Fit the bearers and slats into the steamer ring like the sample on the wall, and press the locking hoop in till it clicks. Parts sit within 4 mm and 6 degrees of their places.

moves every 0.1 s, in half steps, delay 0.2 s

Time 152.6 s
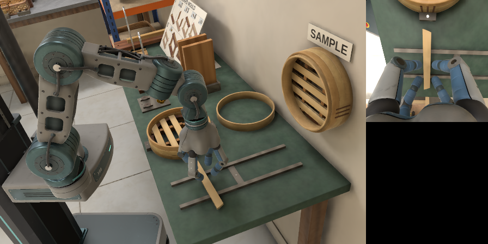C536 R489667414500600500590499457040t500471658i529500658m500529658r471500657e425568408

R498536500
R500528500
R500520500
R500510500
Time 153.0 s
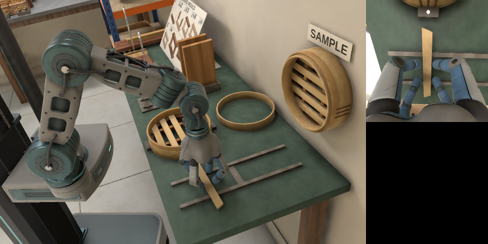C536 R488676414500600500590500457043t500469658i531500658m500531658r469500657e428570409

hold
hold
R500500500t500506500i495500500m500495500r505500500
hold
Rt500506500i495500500m500495500
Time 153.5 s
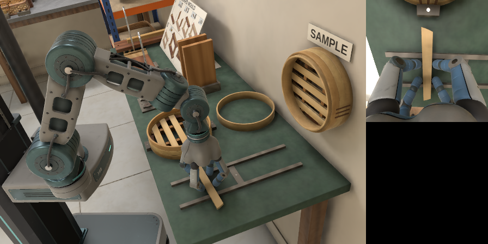C536 R488678414500600500590500457043t500469658i531500658m500531658r469500657e429571409

Rt500501499i494500500m500495500r505500500
Ri500500499m500499500r502500500
Rt500507497i491500496m500491496r508500497
Rt500513495i483500492m500483492r516500492
Rt500516493i476500488m500477488r522500488
Rt500510496i485500493m500485493r515500493
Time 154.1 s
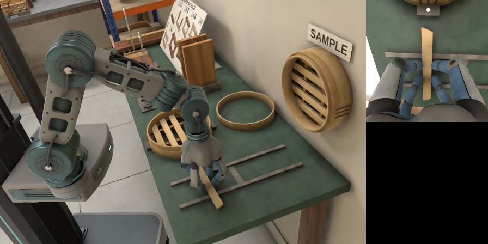C536 R488678414500600500590500457033t500474657i526500657m500526658r474500658e429571409

R500502500t500510496i485500493m500486493r514500493
R500500500i484500492m500485492r515500492
R500498500t500511495i483500492m500483492r516500492
R500498500i482500491m500482491r517500491
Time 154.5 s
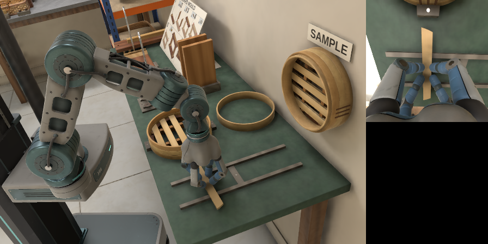C536 R488677414500600500590499457023t500479656i521500655m500521655r479500655e429571409

R500494500
R500488500
R500472500
R498454502
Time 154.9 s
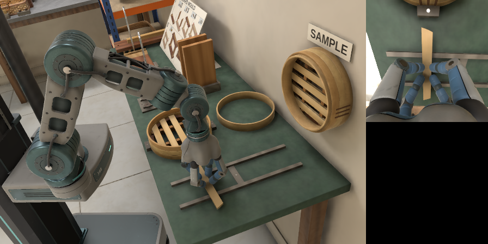C536 R488676414500600500590500457023t500480656i521500656m500521656r479500655e429570409

R496436514
R494426530502500498500
R487436560502500496500
R481456586502502494500
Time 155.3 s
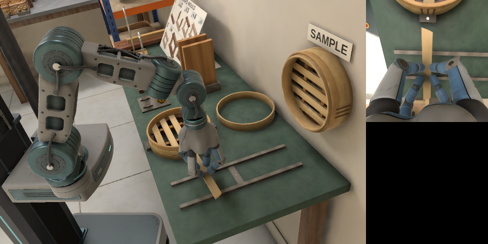C536 R488665416501600500590499457023t500480656i521500656m500521656r479500655e424568409

R478478604502502494500
R476492608504500494500
R476498608504500494500
R476498608504500494500
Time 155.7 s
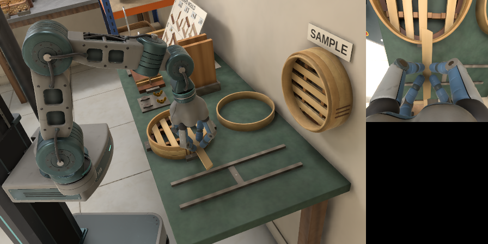C536 R484657435506600501590495456022t500480656i521500656m500521656r479500655e417564413

R476500608504500494500
R478504604504502492500
R479510596502502494500
R481516584502500494500
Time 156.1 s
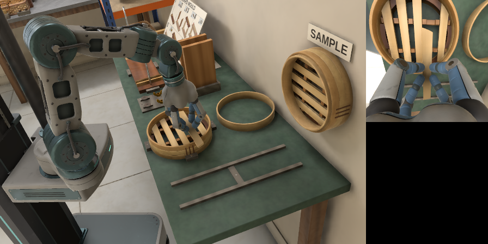C536 R479657458511599503589492456023t500479656i521500656m500521656r479500655e416563419

R487524560
R491528534502500498500
R496520514
hold
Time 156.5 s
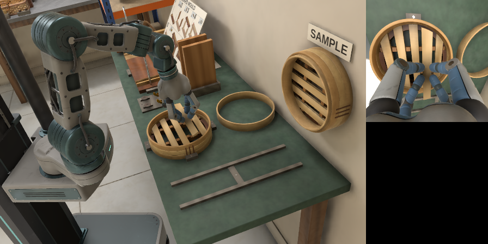C536 R476661473514599504589489455023t500479656i521500656m500521656r479500655e419564426

hold
hold
R500506500
R502514500
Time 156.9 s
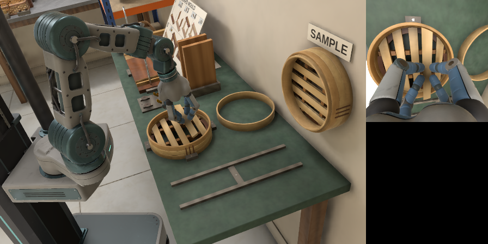C536 R475663475515599505589489455023t500479656i521500656m500521656r479500655e420564427

R504524500
R506528502
R506530502e512512508
R508528502
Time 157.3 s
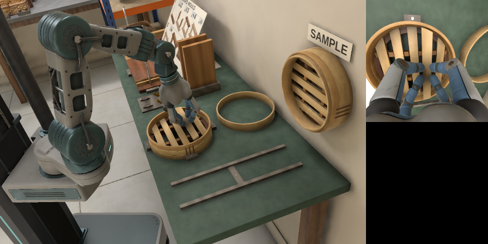C536 R476667475515599505589489455023t500479656i521500656m500521656r479500655e421565429

R504520500
R502512502
R498506500500500504500
R498504498498500510500
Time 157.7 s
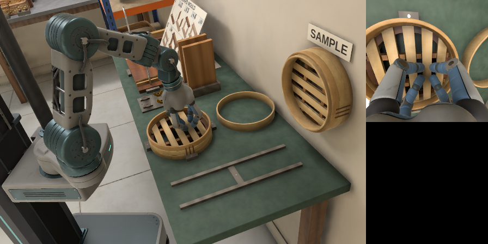C536 R477672475514599505589489455023t500479656i521500656m500521656r479500655e424567431

R504506500494500518500
R508506502492500522500
R506506502494500516500
hold
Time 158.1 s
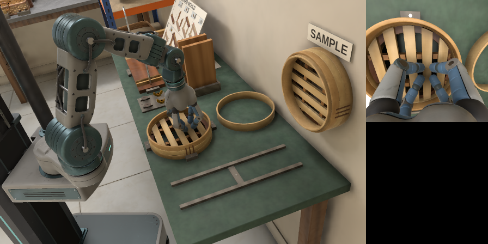C536 R477673475505600502589496455023t500479656i521500656m500521656r479500655e427568433

R500500500
hold
Rm500483491
Rt500507496i488500494m500488494r511500494
Rt500498500i499500499m500499499r500500499
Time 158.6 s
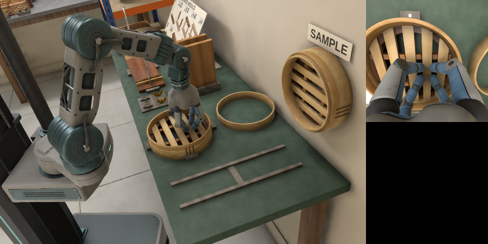C536 R478673475501600500589500455023t500479656i521500656m500521656r479500655e431569435

Rt500492502i507500502m500507502r493500502
Rt500491502i509500502m500509502r491500503
Rt500491502i510500502m500510502r491500503
Rt500496501i505500501m500505501r496500501
hold
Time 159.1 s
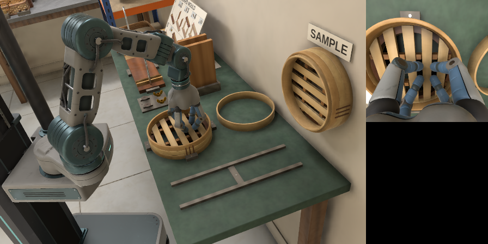C536 R478673475501600500589500455033t500474657i525500657m500525657r475500656e431569435

R500500500
R500488500t500497501i504500502m500504502r498500501
R500472500r497500501
R506452502t500499500i501500500m500501500r499500500
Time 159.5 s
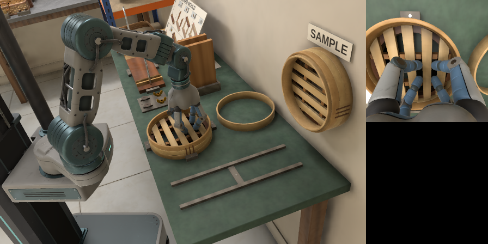C536 R478673475501600500589500455037t500472657i528500657m500528657r472500657e431569435

R512442506t500501500
R524444512i499500499m500499499
R532454514r501500500
R524474510
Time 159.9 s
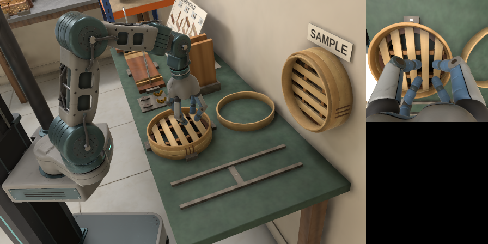C536 R479663476501600501589500455041t500470658i530500658m500530658r470500658e429567433

R510492504
hold
hold
R520498508t500495499i505500500m500505500r494500500
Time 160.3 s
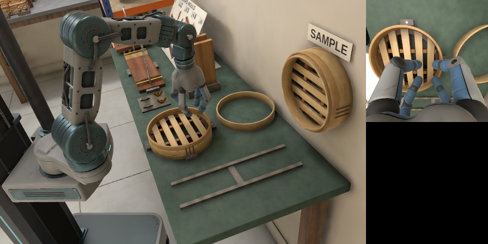C536 R483658478500600500589500455040t500471658i529500657m500529657r471500658e431568434

R544494517t500483499i517500500m500517500r482500500
R568496527t500472500i529500500m500528500r471500500
R585498533t500465500i536500500m500536500r464500500
R597498537t500463500i539500500m500539500r461500500
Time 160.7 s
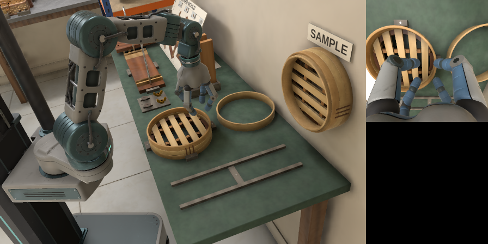C536 R490657480500600500589500455059t500460657i538500658m500538658r462500658e434569437

R603500540500498500500t500474499r472500499
R603506540m500517499
R601512540
R591524537
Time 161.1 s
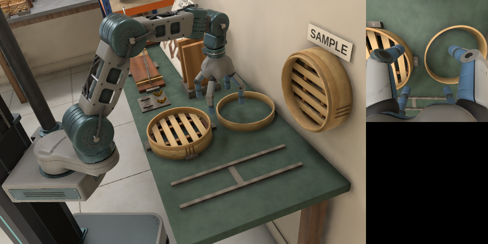C536 R510657488499600500590501456140t500420658i579500658m500578658r421500658e449576448

R574536529
R546542517
R522538510e516532510
R508524504e506518502
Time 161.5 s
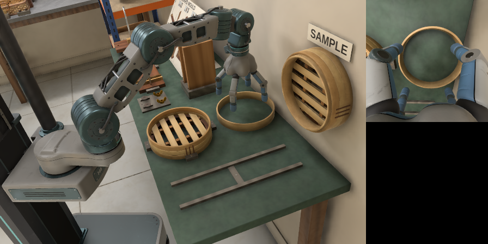C536 R528663495499600500590501456145t500418657i582500658m500582657r418500657e464589459

hold
hold
hold
R500518500
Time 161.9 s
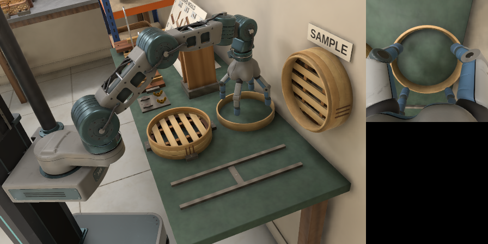C536 R529667496500600500590500456146t500418657i582500658m500582657r418500657e467594461

R500536500
R500544498
R500540498
R500530500
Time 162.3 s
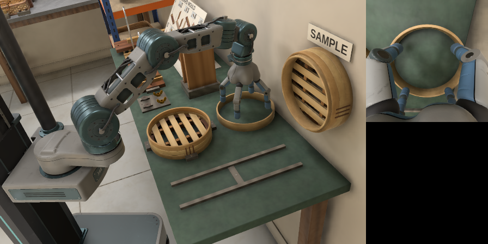C536 R529672495500600500590500456146t500418657i582500658m500582657r418500657e467594461

R498522500
R498512500
hold
hold
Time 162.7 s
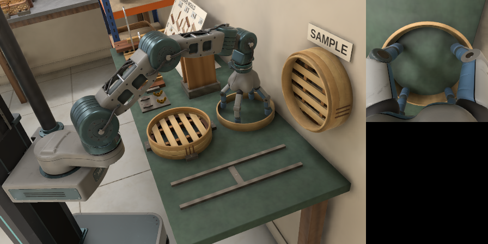C536 R529678495500600500590500456146t500418657i582500658m500582657r418500657e468596461

Rt500495500i506500499m500505500r494500500
Rt500490501i512500500m500511500r488500500
Rt500490500
Rt500494500
Rt500496499i504500499
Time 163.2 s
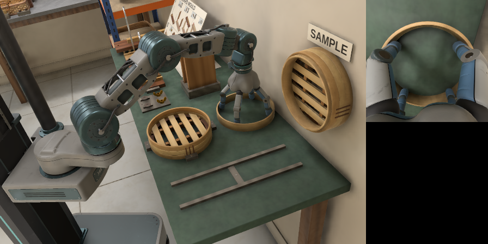C536 R529678495500600500590500456160t500410658i590500658m500589657r410500658e468596461

Rt500495499i505500498m500504499r495500499
R500500500m500505498r494500498
R500488500t500494498i506500497m500506498
R500472500t500493497i507500497m500507498r493500497
R500448500t500492496i508500496m500508497r492500496
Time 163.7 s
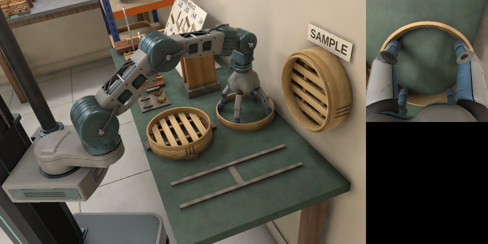C536 R529678495500600500590500456161t500410659i590500659m500590659r410500659e468596461

R496432498
R476420490t500491496i509500496m500509496r491500496
R452420481i510500496m500510495r490500496
R426438471t500490496m500511495
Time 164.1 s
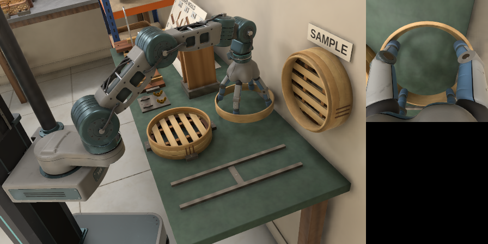C536 R529666495500600500590500456161t500410659i590500659m500590659r410500659e466593460

R409462463t500489495i511500495r489500495
R399482460i512500495m500512495r488500495e425446439
R395492458t500488494i512500494m500513494r487500494e423454437
R395498458i513500494m500514494e423456441
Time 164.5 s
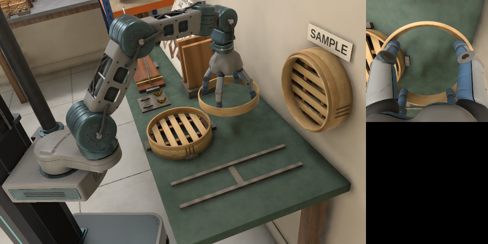C536 R512655489501600500590499456161t500410659i590500659m500590659r410500659e454579452

R395500460t500487494i514500494m500514493r486500493e423462441
R395502460t500486494i514500493m500515492
R395506460i515500493m500516492r485500492
R405514463t500485494i516500493m500517492r484500493
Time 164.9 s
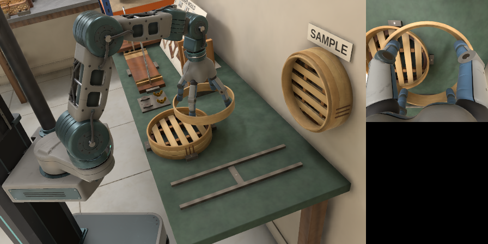C536 R490655480501600500590499456161t500410658i590500659m500590659r410500659e437570439

R419520467t500485493i516500492m500517492r483500492
R444528477t500484492i517500492m500518491
R468532488t500483491i518500491m500519491r482500491
R488522496
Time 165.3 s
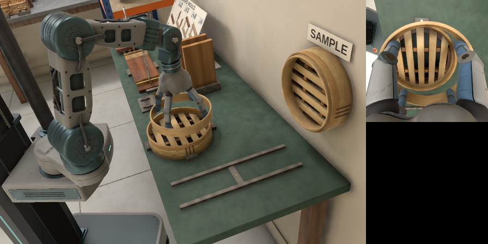C536 R472658473501600500590499456161t500410659i590500659m500590659r410500659e423565428

Rt500482491i519500491m500520490r481500490
Ri520500491m500521490r480500490
R500500500t500481491i520500490
Rt500480490i521500489m500522489r479500490
